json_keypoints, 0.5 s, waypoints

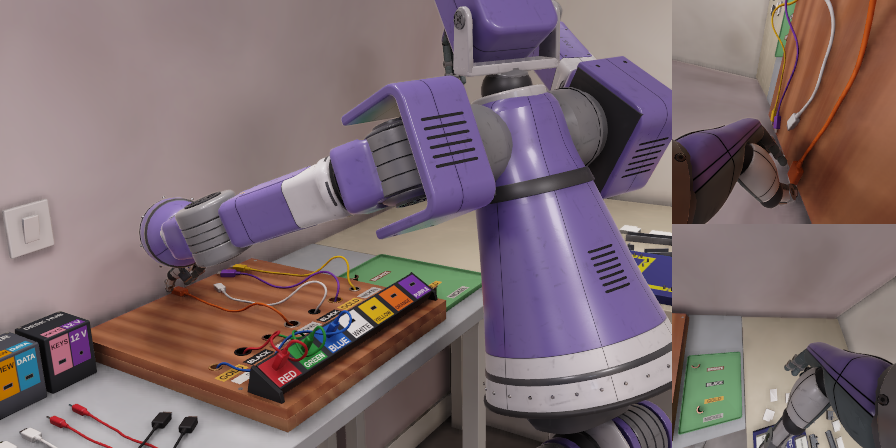R 562 -368 436, -44 18 -88, 83 -29 -47, 96, tips 15 -12 123, 21 106 124, 4 106 125, -13 107 122. L 702 259 65, 62 18 -77, -28 96 0, 17, tips 15 -25 124, 15 -69 125, 6 -44 74, -10 -40 66. Base. Camera -771 824 645, 80 -52 -29, -55 -83 -5
{"right": {"points": [614.5, -389.7, 541.9, 513.6, -351.1, 463.8, 609.9, -385.2, 408.8], "thumb": [15.0, -12.1, 123.0], "index": [21.1, 105.7, 124.2], "middle": [4.0, 106.3, 125.3], "ring": [-12.5, 106.7, 121.6]}, "left": {"points": [628.4, 236.6, 156.7, 697.2, 276.5, 65.0, 707.5, 241.1, 64.8], "thumb": [14.9, -24.6, 124.3], "index": [15.1, -69.2, 125.4], "middle": [6.3, -43.7, 74.1], "ring": [-9.9, -39.8, 65.8]}, "base": [0.0, 0.0, 0.000]}

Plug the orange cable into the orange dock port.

{"right": {"points": [614.4, -389.7, 542.1, 513.5, -351.1, 464.0, 609.7, -385.2, 409.0], "thumb": [14.9, -12.0, 123.1]}, "left": {"points": [628.5, 236.5, 144.7, 697.5, 276.3, 53.1, 707.9, 241.1, 52.9], "thumb": [15.1, -24.3, 124.3], "index": [14.5, -68.6, 125.4], "middle": [6.1, -43.5, 73.7], "ring": [-9.9, -40.5, 65.2]}}
